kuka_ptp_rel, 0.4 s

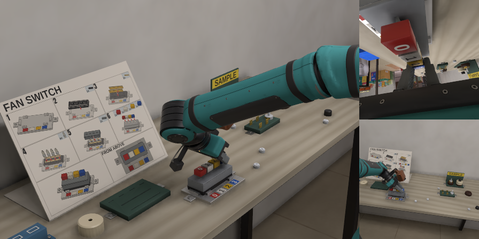R joints 0 -12 128 -46 77 115, 474 -154 65, -10 -70 -71, 99 -15 0, 21. Camera -122 951 715, 50 -77 -39, -84 -54 -3

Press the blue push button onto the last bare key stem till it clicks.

PTP_REL {A1 -0.61, A2 -0.14, A3 -0.34, A4 -0.81, A5 1.15, A6 0.46}
GRIP(0.0)
